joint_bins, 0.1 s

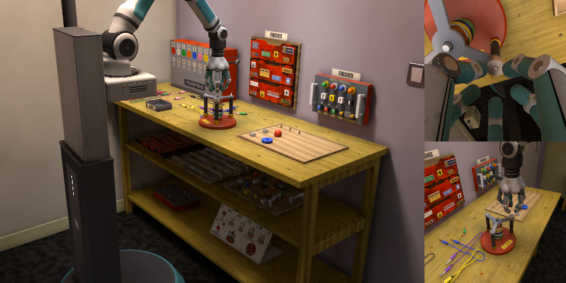R joints -10 31 107 0 42 168, 568 92 200, 0 0 -100, -92 -38 1, 37, tips 0 -27 147, 25 -8 147, 16 21 147, -15 22 147, -25 -8 147. Torso joints 837. Base. Camera -574 -1649 704, 51 79 -35, 84 -54 1

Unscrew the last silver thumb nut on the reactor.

128 129 128 128 127 128 61 128 128 128 128 128 128 128 128 128 128 128 128 128 128 128 128 128 128 128
